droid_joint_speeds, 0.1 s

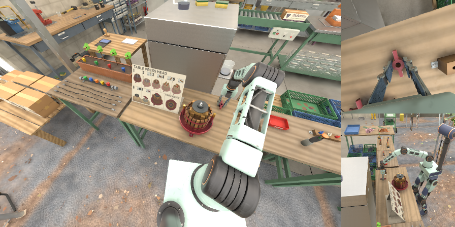R joints 22 71 10 59 -12 51 2, 643 -193 805, 0 0 -100, -24 -97 0, 35. Torso joints 416. Base. Camera -9 145 1540, 56 8 -82, 14 -99 0

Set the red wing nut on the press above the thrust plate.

[0.00, -0.05, 0.00, 0.03, 0.00, 0.01, 0.00, 1.00, 0.000, 0.000, 0.000, 0.00]
